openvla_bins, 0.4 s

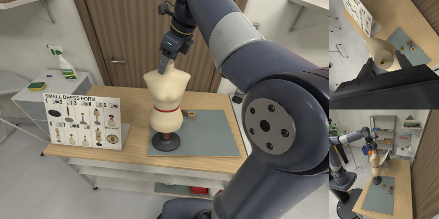R 9 -153 501, -30 53 79, 49 -63 60, 66. Base. Head 5 46. Camera 1555, 0 -69 -72

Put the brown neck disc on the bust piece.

130 123 121 128 128 128 153 128 128 128 128 128
